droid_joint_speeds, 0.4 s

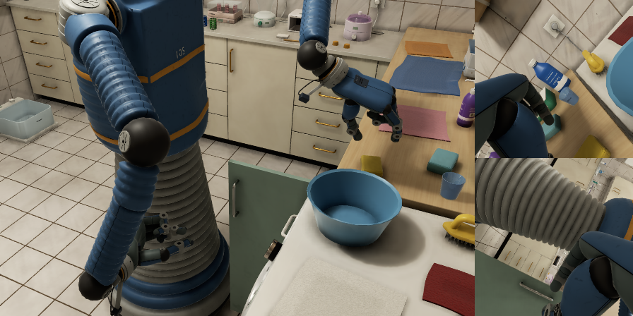R joints 71 31 -14 83 -115 100 -105, 327 -358 730, 64 75 -14, -76 65 0, 14, tips 27 48 198, 28 104 200, 11 71 119, -18 65 106. L joints 105 6 60 89 51 75 -90, 796 11 1014, 22 32 -92, -98 4 -22, 53, tips 27 -21 198, 26 -129 200, 11 -70 120, -18 -65 107. Torso joints 341. Camera 912 -1199 1669, -36 76 -54, 90 43 0

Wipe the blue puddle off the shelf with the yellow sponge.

[0.00, 0.00, 0.00, 0.01, 0.00, -0.01, 0.00, 0.91, 0.000, 0.000, 0.000, 0.000, 0.000, 0.000, 0.000, 0.000, 0.000, 0.000, 0.000, 0.000, -0.29, -0.53, 0.11, -1.03, 0.44, 0.43, -0.59, 0.65, 0.000, 0.000, 0.000, 0.000, 0.000, 0.000, 0.000, 0.000, 0.000, 0.000, 0.000, 0.000, 0.001]
